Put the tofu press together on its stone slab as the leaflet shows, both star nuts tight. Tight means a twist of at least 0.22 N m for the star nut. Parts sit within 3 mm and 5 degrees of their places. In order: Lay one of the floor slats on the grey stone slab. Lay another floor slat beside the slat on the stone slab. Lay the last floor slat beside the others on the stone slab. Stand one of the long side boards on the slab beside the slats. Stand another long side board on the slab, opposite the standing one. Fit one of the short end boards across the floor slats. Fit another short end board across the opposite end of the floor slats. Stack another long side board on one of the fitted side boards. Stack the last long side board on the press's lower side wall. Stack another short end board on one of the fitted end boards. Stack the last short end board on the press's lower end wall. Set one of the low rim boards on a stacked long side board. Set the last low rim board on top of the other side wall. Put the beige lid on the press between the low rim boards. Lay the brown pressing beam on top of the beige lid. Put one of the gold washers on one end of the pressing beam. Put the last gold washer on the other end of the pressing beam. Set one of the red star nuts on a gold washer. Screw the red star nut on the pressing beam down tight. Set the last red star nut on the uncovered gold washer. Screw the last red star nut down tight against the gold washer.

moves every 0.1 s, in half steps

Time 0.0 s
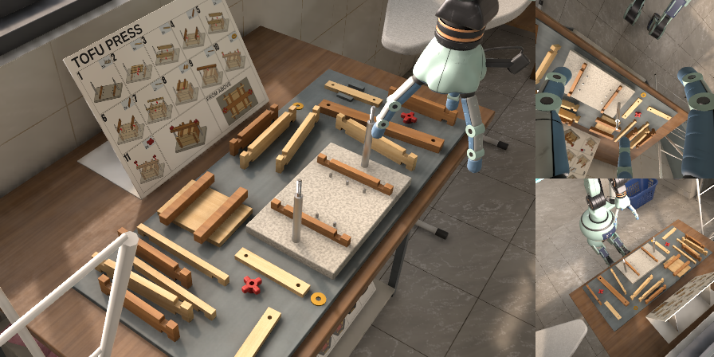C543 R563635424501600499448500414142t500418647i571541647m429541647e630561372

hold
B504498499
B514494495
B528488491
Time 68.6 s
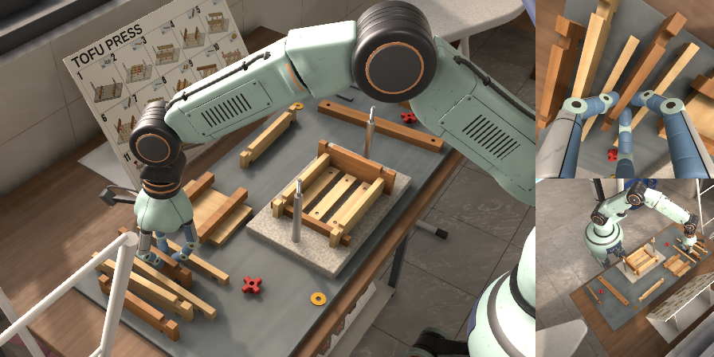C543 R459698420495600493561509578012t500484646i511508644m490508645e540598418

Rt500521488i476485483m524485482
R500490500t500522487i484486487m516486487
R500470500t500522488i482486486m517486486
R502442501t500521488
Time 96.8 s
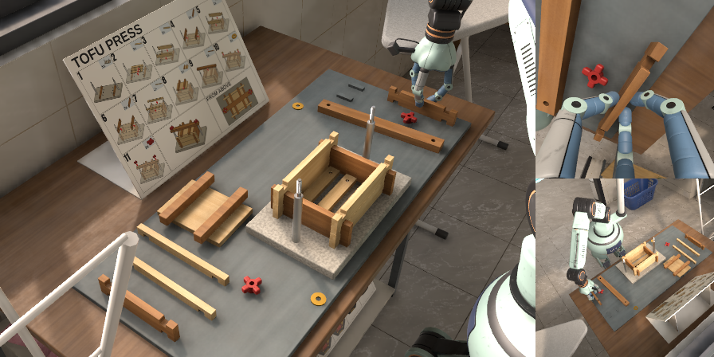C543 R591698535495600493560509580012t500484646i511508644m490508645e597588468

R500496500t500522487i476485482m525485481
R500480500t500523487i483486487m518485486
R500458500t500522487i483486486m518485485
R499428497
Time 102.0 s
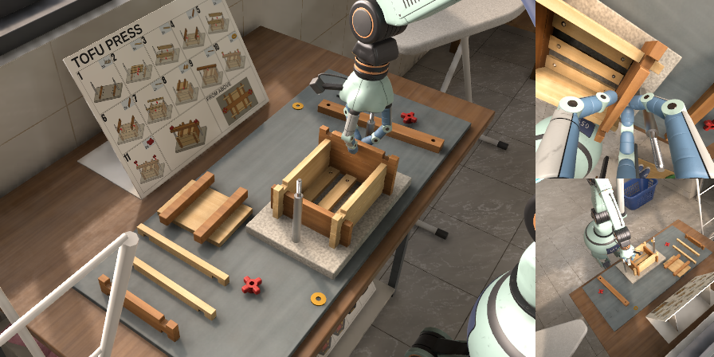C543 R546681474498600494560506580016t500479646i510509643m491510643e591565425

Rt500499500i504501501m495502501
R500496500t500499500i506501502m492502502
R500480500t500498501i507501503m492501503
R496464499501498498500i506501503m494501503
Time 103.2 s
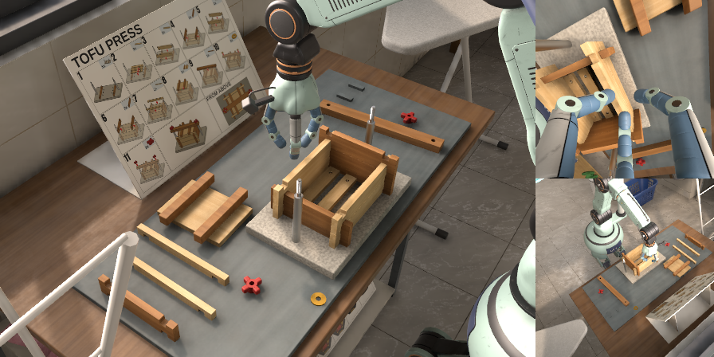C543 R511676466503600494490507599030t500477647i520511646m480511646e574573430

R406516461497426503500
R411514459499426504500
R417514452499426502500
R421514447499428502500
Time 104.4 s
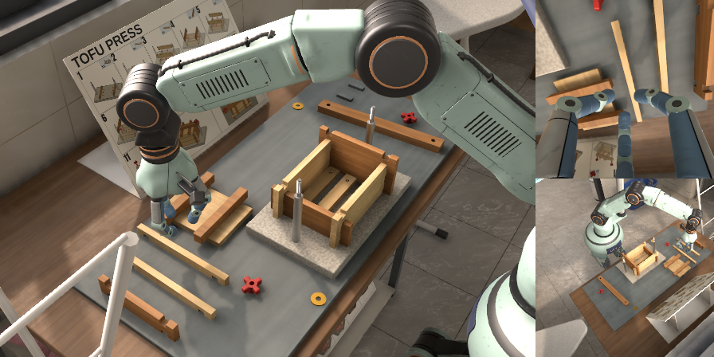C543 R463685426508600502403509478030t500477647i520511646m480511647e540597418

R450514400500428500500
R451514396500430500500
R456518396500436500500
R462520409500446500500
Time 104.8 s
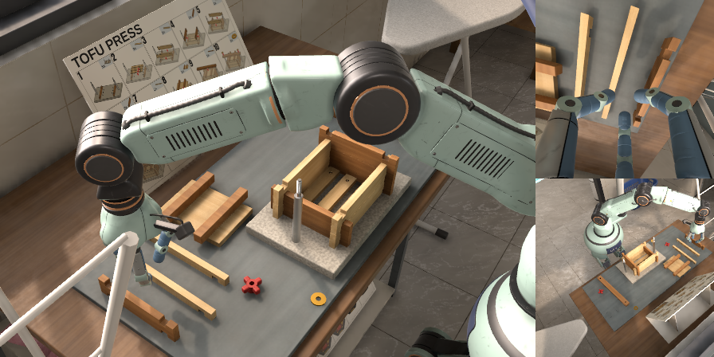C543 R452688404507600506427509432030t500477647i520511646m480511647e532608406

R474524440500464500500
R487526470497480501500
R496516488
R499504497
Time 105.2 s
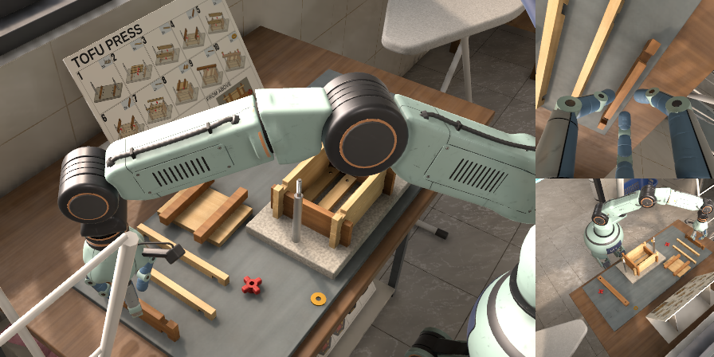C543 R448693395506600506441508420030t500477647i520511646m480511647e529614401

hold
hold
R503512503502500501500
R507524505503500499500
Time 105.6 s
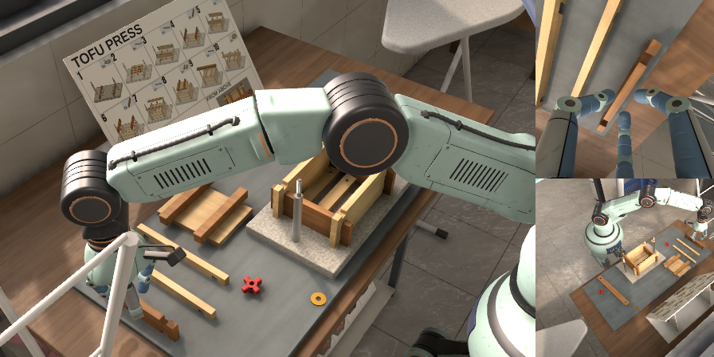C543 R449695396506600507441509420030t500477647i520511646m480511647e529614401

R504524501
R502520501
hold
R499504502
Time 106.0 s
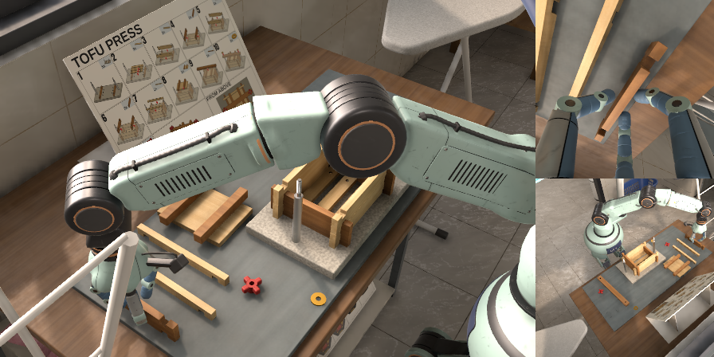C543 R449698396506600507441509420030t500477647i520511646m480511647e529614401

hold
hold
Rt500505500i496498500m504498500
hold
Rt500505500m504498500
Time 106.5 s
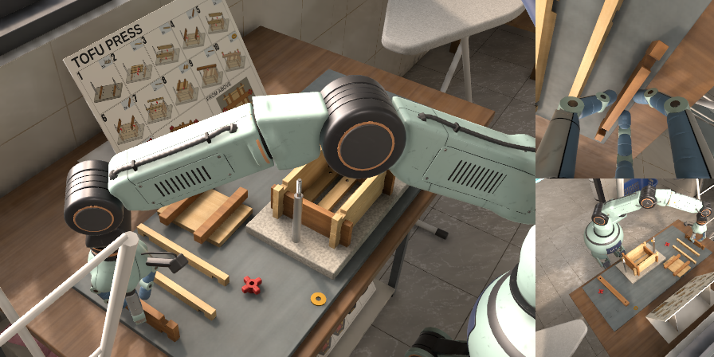C543 R449698396506600507441509420025t500480647i518510646m482510647e529615401

Rt500505500i496498500m504498500
Ri496498500m504498500
Rt500509496i489493494m512493494
Rt500518490i479487486m522487485
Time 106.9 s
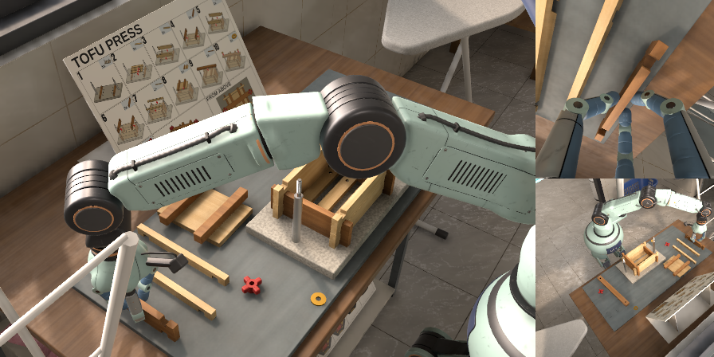C543 R449698396506600507441509420015t500484647i513508646m487509646e529615401

Rt500520488i479486484m521486484
R500496500t500518490i489489492m510488492
R500478500t500517491i487489491m508488494
R502456501i488489491m506488494
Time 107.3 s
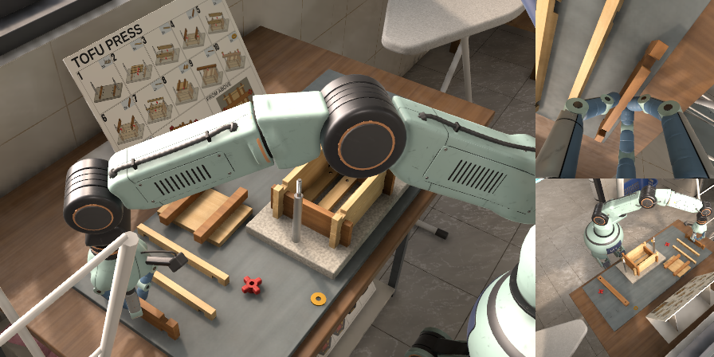C543 R449697396506600507441509420007t500485646i506508643m494508643e529614401

R506422502i489489492m506487495
R509396505t500515492i490490492m511490492
R517380512t500515493i491490494m510491493
R530382519t500514493i492491494m509491493
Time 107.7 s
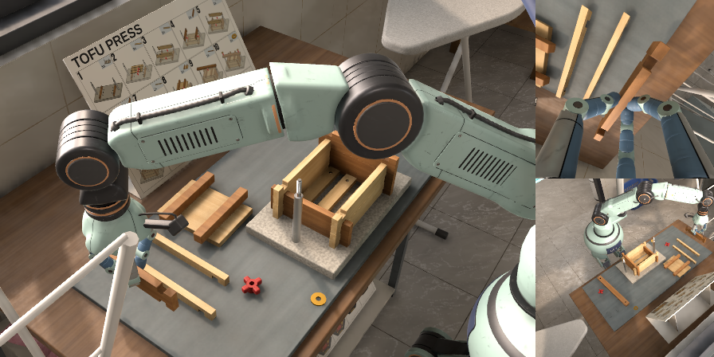C543 R451676397506600507441509420007t500485646i506508643m494508643e533606402

R547388529500500500500t500513494i493491495m508491494
R563398539t500512494i494492495m507492495
R578416550i495493496m506493496
R590438559t500511495m505493496
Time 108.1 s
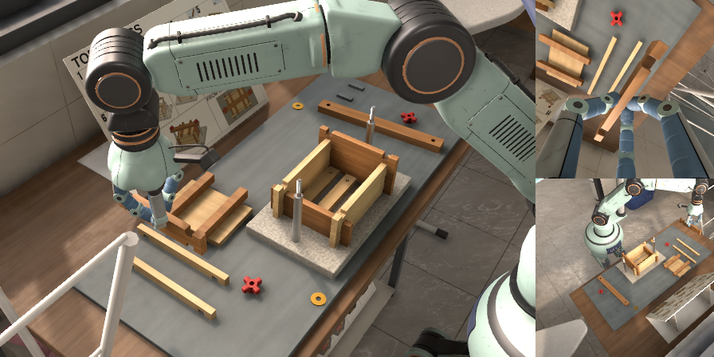C543 R464654405505600507441509420007t500485646i506507643m494507643e548588407

R599462562t500510495i496494497m504494497
R606480566
R609492570i497494497m503494497
R607498569t500509496
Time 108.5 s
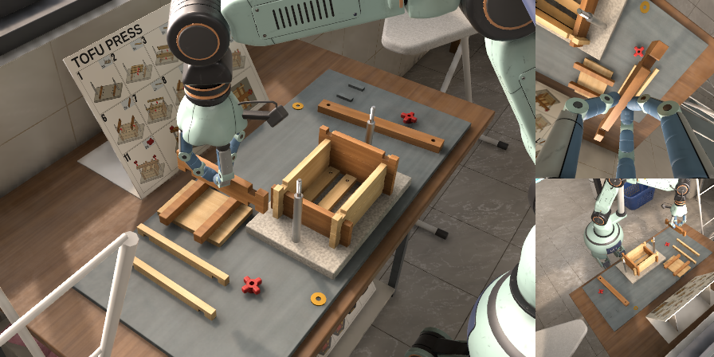C543 R487649419505600507441508420008t500484646i506508643m494508643e569572414

R610502568500500500500
R608510567
R599530564
R587556555i497495498
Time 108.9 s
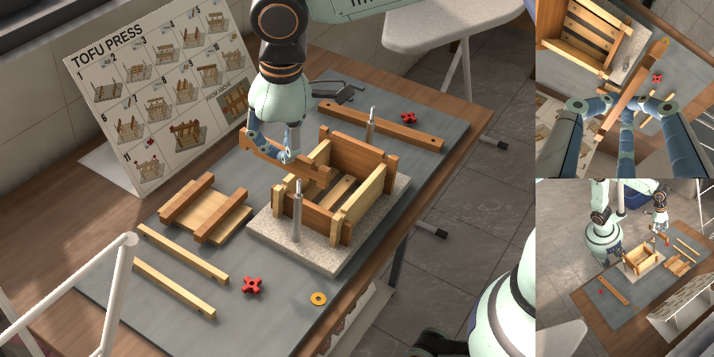C543 R510652433504600506441507420008t500484647i507507643m494507643e589564416

R566584542
R541596527
R519580513
R507556505500500500500m502495498
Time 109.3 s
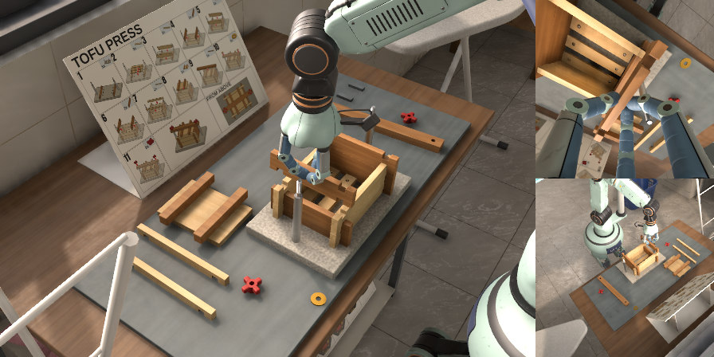C543 R520670440505600506441508420008t500484647i507507643m494507643e590564417

R502528501
hold
R500500500
hold
hold
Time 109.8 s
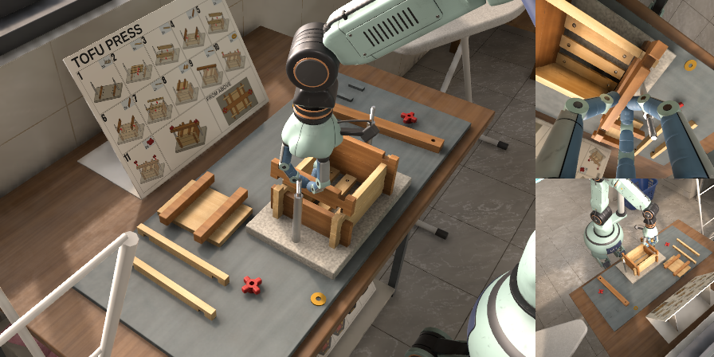C543 R521674440504600506441508420008t500484647i507507644m494507643e588565417

R500504500501500496500
R500510500500500494500
R500512500500500494500
R502510501
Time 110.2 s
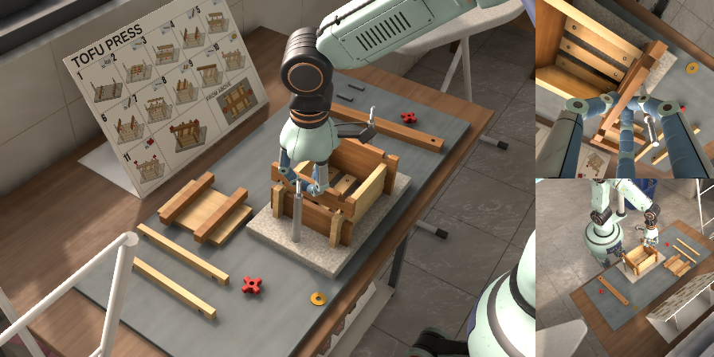C543 R521676440508599506441510420008t500484647i507507644m494507643e586566418

R501508498
R501508498
R500510500
R500510500
